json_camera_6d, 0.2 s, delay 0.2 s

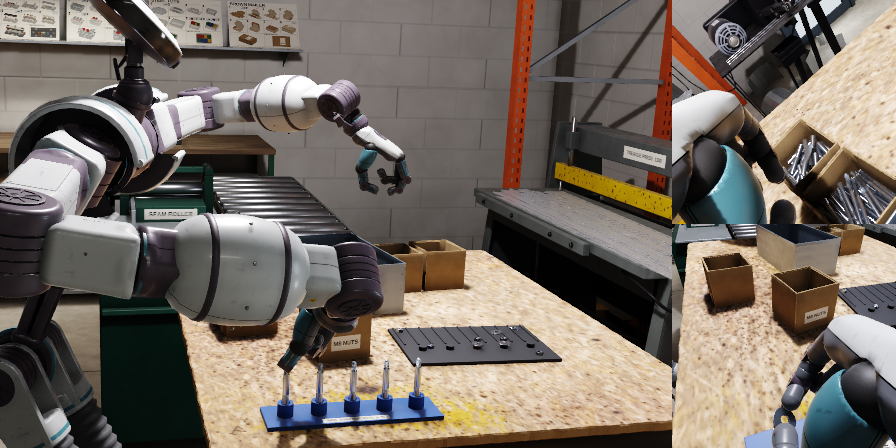R -69 220 1403, -51 79 34, 34 -18 92, 6, tips 24 38 133, 27 74 135, 8 55 83. L 114 -73 2185, -4 98 21, -100 -4 -1, 8, tips 24 -38 133, 26 -79 136, 9 -54 93. Base. Camera 615, 4 -98 -21
{"right": {"position": [-0.069, 0.220, 1.403], "rotation": [-0.792, -0.583, 0.180, 0.340, -0.176, 0.924], "gripper": 0.006, "thumb": [0.024, 0.038, 0.133], "index": [0.027, 0.074, 0.135], "middle": [0.008, 0.055, 0.083]}, "left": {"position": [0.114, -0.073, 2.185], "rotation": [0.003, 0.213, -0.977, -0.999, -0.037, -0.011], "gripper": 0.008, "thumb": [0.024, -0.038, 0.133], "index": [0.026, -0.079, 0.136], "middle": [0.009, -0.054, 0.093]}, "base": [0.000, 0.000, 0.000]}

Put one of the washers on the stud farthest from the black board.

{"right": {"position": [-0.073, 0.226, 1.406], "rotation": [-0.792, -0.584, 0.180, 0.340, -0.176, 0.924], "gripper": 0.000, "thumb": [0.025, 0.041, 0.132], "index": [0.028, 0.071, 0.134], "middle": [0.008, 0.054, 0.083]}, "left": {"position": [0.114, -0.073, 2.184], "rotation": [0.003, 0.214, -0.977, -0.999, -0.038, -0.011], "gripper": 0.008, "thumb": [0.024, -0.038, 0.133], "index": [0.026, -0.079, 0.136], "middle": [0.009, -0.054, 0.092]}, "base": [0.000, 0.000, 0.000]}
